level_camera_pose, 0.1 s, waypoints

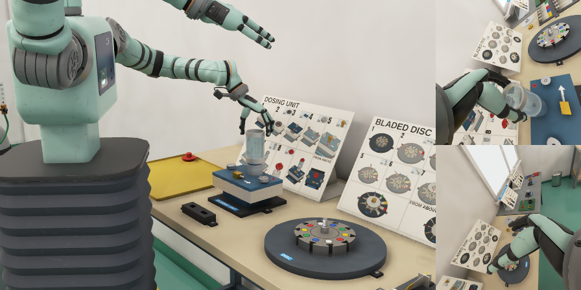R 71 64 1067, 61 43 67, 58 33 -74, 81, tips 13 -10 103, 18 89 104, 3 90 105. L 107 389 1503, 1 100 0, -96 1 29, 67, tips 13 0 104, 19 -79 106, 5 -79 105. Base. Camera 610, -1 27 96, 100 2 0
R518516517561543567558533426081t500500500i500500500m500500500 L527597626501600500404501529067t500500500i500500500m500500500 B500500500

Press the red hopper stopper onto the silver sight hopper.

R518516517561544566558533425081 L527594626501600500404501529067t500499500
